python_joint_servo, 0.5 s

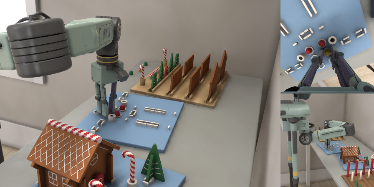R joints 26 104 -88 131 -78 83 130, 499 234 36, 0 0 -100, -43 -90 1, 22. Torso joints 618. Base. Camera 910 -547 474, -33 85 -40, 93 38 3
arm.servo_j([0.450, 1.808, -1.542, 2.285, -1.366, 1.442, 2.265])
arm.gripper.move(0.022)
torso.move(0.618)
base.move(0.000, 0.000, 0.000)

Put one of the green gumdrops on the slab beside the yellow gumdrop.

arm.servo_j([0.451, 1.827, -1.503, 2.275, -1.326, 1.460, 2.259])
arm.gripper.move(0.029)
